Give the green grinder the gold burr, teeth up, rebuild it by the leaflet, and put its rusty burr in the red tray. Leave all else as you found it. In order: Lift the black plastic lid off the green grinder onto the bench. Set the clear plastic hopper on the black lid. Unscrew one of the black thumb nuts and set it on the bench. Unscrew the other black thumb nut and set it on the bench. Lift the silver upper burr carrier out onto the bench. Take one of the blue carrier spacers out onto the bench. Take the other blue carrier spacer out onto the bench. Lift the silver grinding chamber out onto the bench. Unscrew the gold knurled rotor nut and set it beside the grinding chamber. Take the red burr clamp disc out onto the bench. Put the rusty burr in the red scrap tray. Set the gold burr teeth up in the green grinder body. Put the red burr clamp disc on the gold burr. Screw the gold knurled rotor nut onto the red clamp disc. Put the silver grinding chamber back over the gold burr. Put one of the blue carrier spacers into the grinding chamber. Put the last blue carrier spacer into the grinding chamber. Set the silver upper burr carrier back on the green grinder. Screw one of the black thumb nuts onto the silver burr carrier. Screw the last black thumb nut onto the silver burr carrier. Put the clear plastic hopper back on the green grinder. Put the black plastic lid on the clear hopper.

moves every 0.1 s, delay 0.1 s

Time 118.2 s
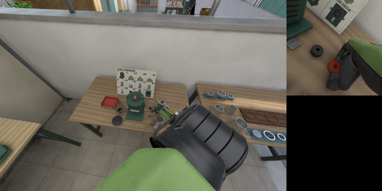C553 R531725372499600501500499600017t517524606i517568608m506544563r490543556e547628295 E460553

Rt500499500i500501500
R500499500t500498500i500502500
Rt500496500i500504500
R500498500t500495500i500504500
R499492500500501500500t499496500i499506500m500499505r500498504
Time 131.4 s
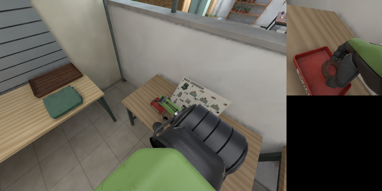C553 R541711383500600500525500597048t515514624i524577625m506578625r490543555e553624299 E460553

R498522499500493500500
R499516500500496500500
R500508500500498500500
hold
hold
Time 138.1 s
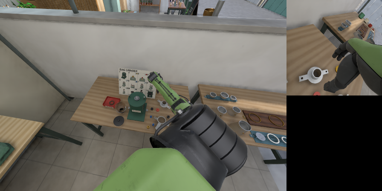C553 R541666385500600500599500512072t514503624i524590625m506591625r490540566e548616315 E460553

B500500485
R499500500 B501500468
B500500451
R503500499 B500500443
B500500445
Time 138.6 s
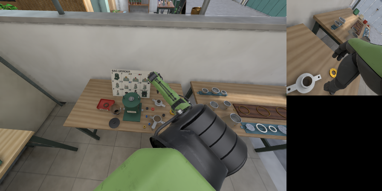C553 R541666385501600500599499512072t514503624i524590625m506591625r490540566e551616314 E460553

B500500457
B500500476
R497499500
R498499500
hold
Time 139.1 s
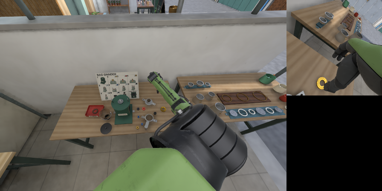C553 R541666385500600500599500512072t514503624i524590625m506591625r490540566e549616315 E460553

hold
hold
R501507497500496500500
R501515495500491500500
R503520493500487500500
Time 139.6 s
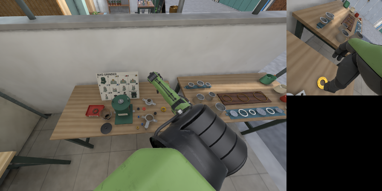C553 R541668384500600500599500516072t514503624i524590625m506591625r490540566e550617313 E460553

R504521493500484500500
R504521493500483500500
R504520494500483500500
R504520494500482500500
R504520494501482500500
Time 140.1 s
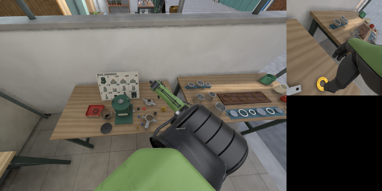C553 R543679381500600499589500545072t514503624i524590625m506591625r490540566e558619304 E460553

R504519494501483500500
R504518494500483500500
R504519494500482500500
R504520494500482500500
R504520494500482500500
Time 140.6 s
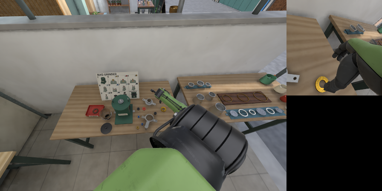C553 R546689377500600500570500572072t514503624i524590625m506591625r490540566e565619297 E460553

R503520494501482501500
R504523493500482501500
R505524492500483500500
R506526492500483500500
R505528492500484500500
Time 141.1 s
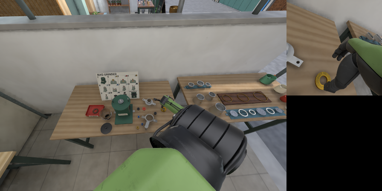C553 R548701374500600500542500591072t514503624i524590625m506591625r490540566e568620291 E460553

R503526494500487501500
R501520498501491501500
R501510500
R500503500500499500500
hold
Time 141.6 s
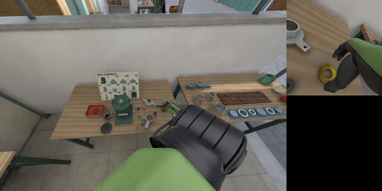C553 R549712372500600500526500597072t514503624i524590625m506591625r490540566e565622290 E460553

hold
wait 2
R502509499500498500500
R504519499500495500500
R503521499500495500500
R501517500500496500500
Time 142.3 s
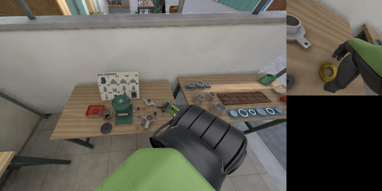C553 R550717372500600500521500598072t514503624i524590625m506591625r490540566e561624292 E460553

R500510500
R500503501500499500500
hold
Rt501506500i500495500m500496500
Rt501513500i500488500m500488500
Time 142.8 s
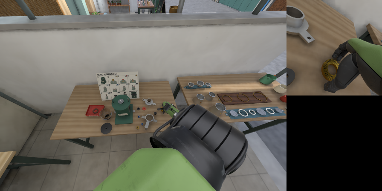C553 R550720372500600500519500598071t514504624i524590625m506589625r490540566e558624293 E460553

Rt500513500i500488500
Rt500512500i500488500m500488500
Rt500501500i500499500m500500501
Rt501508499i499497499m500497499r500501499
Rt501517497i499494499m500494498r500500497
